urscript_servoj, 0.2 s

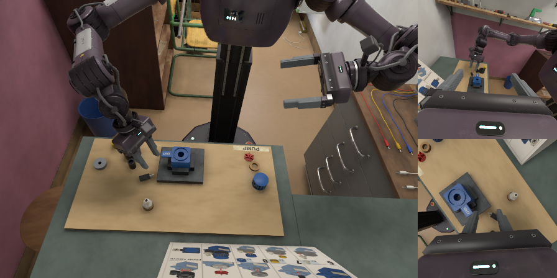R joints 52 54 -47 93 -83 -8 -126, 529 -236 125, 16 34 -92, 90 -44 0, 42. L joints 47 60 -25 113 -62 40 -112, 447 96 393, -1 -96 -29, -99 -2 10, 110. Torso joints 804. Base. Camera 910 -61 783, -59 -1 -81, -10 99 6
servoj([0.9109, 0.9402, -0.8229, 1.6147, -1.4401, -0.1417, -2.2025]) # right
rq_move(158) # right
servoj([0.8189, 1.0524, -0.4348, 1.9756, -1.0844, 0.7055, -1.9479]) # left
rq_move(0) # left
set_torso([0.804])
set_base([0.000, 0.000, 0.0000])

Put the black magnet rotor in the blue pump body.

servoj([1.1337, 0.8999, -1.1082, 1.4942, -1.4590, -0.0650, -2.4139]) # right
servoj([0.8185, 1.0532, -0.4330, 1.9770, -1.0843, 0.7066, -1.9467]) # left
set_base([0.000, 0.000, -0.0001])
